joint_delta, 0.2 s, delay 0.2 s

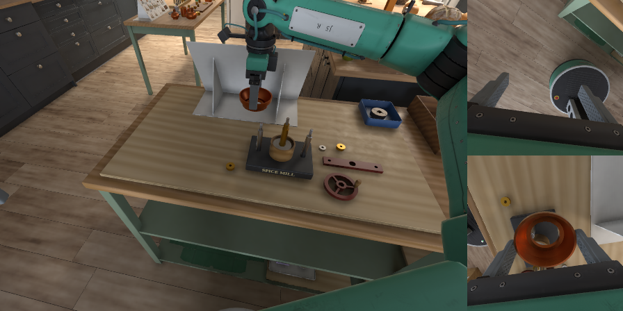R joints 104 36 -92 88 -79 96 -14, 642 -187 215, 1 0 -100, 92 -39 0, 91. L joints 98 81 -81 121 100 -104 42, 436 420 191, 0 0 -100, 0 -100 0, 110. Torso joints 535. Base. Camera 133 -15 527, 68 -15 -72, -21 -98 0

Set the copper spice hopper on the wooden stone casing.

R519614515621519528513490 L500500500499499500499500 B500500500
